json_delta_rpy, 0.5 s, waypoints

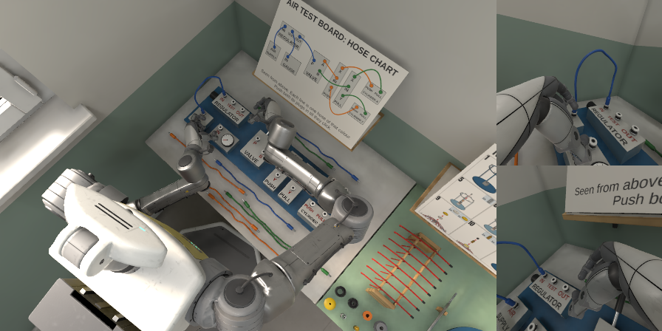R 629 119 867, -19 68 -71, 98 17 -10, 11, tips 17 32 122, 18 70 123, 7 47 80, -11 43 71. L 511 240 831, 73 -8 -68, -29 -93 -21, 33, tips 14 -17 125, 16 -85 126, 7 -47 80, -11 -44 71. Base. Camera 182 -265 2036, 22 23 -95, 56 -83 -7

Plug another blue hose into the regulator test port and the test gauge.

{"right": {"position": {"x": -6.1, "y": -97.1, "z": -7.4}, "rotation": {"roll": -13.0, "pitch": -7.4, "yaw": -6.2}, "thumb": {"thumb_x": -0.1, "thumb_y": 0.4, "thumb_z": -0.1}, "index": {"index_x": -0.5, "index_y": 0.3, "index_z": 0.0}, "middle": {"middle_x": 0.0, "middle_y": 0.1, "middle_z": 0.2}, "ring": {"ring_x": 0.0, "ring_y": 0.1, "ring_z": -0.1}}, "left": {"position": {"x": 20.5, "y": -62.2, "z": 28.0}, "rotation": {"roll": 11.6, "pitch": 11.8, "yaw": -10.6}, "grip": 0.31, "thumb": {"thumb_x": 0.0, "thumb_y": 0.3, "thumb_z": 0.0}, "index": {"index_x": 0.0, "index_y": 0.1, "index_z": 0.0}, "middle": {"middle_x": 0.0, "middle_y": 0.3, "middle_z": -0.5}, "ring": {"ring_x": 0.0, "ring_y": 0.0, "ring_z": 0.1}}}
